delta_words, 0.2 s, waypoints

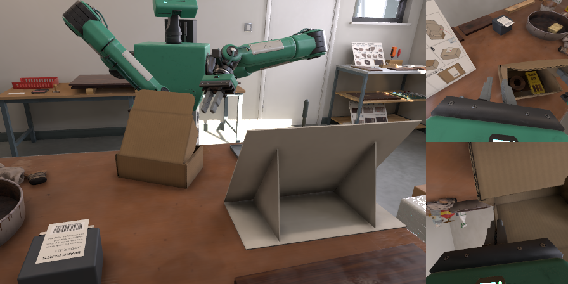R -253 336 952, -26 31 -91, 96 0 -28, 2. L -7 251 920, -30 66 -69, -85 14 51, 22. Base. Camera 1246, 1 37 93, 100 -2 0

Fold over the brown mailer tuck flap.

R left 1 down 3 away 1 tipaway 1 ccw 1 close 2 L left 6 up 15 near 13 tipaway 3 cw 15 tipright 9 open 4 B500500500
